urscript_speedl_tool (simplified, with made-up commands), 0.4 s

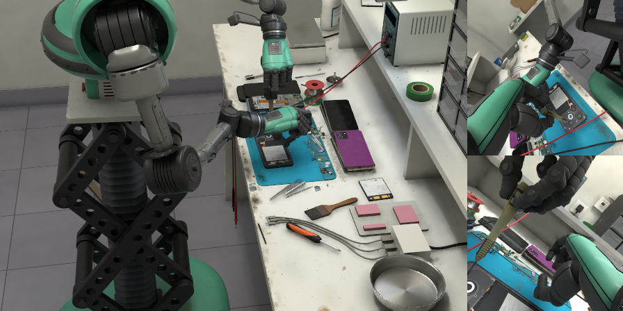R 161 1073 1592, 58 79 19, 75 -62 25, 15, tips 17 26 106, 17 68 108, 7 44 74, -10 40 66, -21 39 59. L 84 995 1675, 3 100 -4, -2 4 100, 6, tips 16 -36 124, 23 -57 125, 6 -57 125, -10 -42 60, -22 -41 54. Base. Camera 1888, -1 58 81, 100 1 0

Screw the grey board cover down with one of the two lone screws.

right: speedl(in_tool([0.000, 0.000, 0.000, 0.00, 0.00, 0.00]), a=5)
right: rq_move(215)
right: set_thumb([0.000, 0.000, 0.000])
right: set_index([0.000, 0.000, 0.000])
right: set_middle([0.000, 0.000, 0.000])
right: set_ring([0.000, 0.000, 0.000])
right: set_little([0.000, 0.000, 0.000])
left: speedl(in_tool([0.000, 0.000, -0.001, 0.00, 0.00, 0.00]), a=5)
left: rq_move(255)
left: set_thumb([0.000, 0.000, 0.000])
left: set_index([0.000, 0.000, 0.000])
left: set_middle([0.000, 0.000, 0.000])
left: set_ring([0.000, 0.000, 0.000])
left: set_little([0.000, 0.000, 0.000])
set_base([0.000, 0.000, 0.000])
